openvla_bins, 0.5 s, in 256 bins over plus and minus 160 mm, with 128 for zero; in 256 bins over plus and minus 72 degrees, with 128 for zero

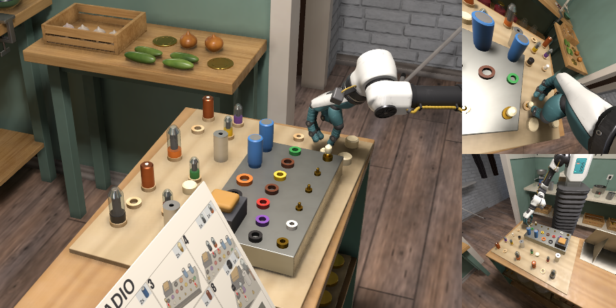R 209 -35 1566, 0 84 53, -71 -37 60, 19, tips 15 30 124, 23 64 125, 6 64 125, -10 40 66, -21 39 59. Base. Camera 882, 0 -85 -53

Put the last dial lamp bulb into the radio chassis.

129 143 138 128 128 128 50 128 128 128 128 128 128 128 128 128 128 128 128 128 128 128 128 128 128
